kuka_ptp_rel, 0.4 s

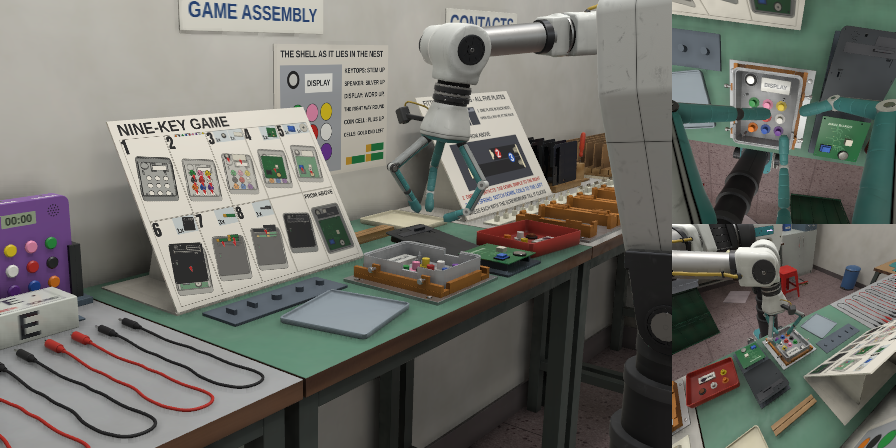R joints 105 56 -100 118 -91 78 -6, 467 -154 866, 11 8 -99, -36 -92 -12, 45, tips 0 -26 168, 26 15 172, -27 15 175. Torso joints 271. Camera -253 887 1151, 65 -73 -22, -75 -67 1

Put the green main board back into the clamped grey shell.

PTP_REL {A1 0.05, A2 2.25, A3 -0.08, A4 0.77, A5 0.12, A6 0.88, A7 -3.79}
GRIP(28.2)
SET_thumb({thumb_x 0.0, thumb_y 5.7, thumb_z -1.8})
SET_index({index_x -8.6, index_y -5.2, index_z -1.5})
SET_middle({middle_x 4.9, middle_y -3.2, middle_z -1.4})
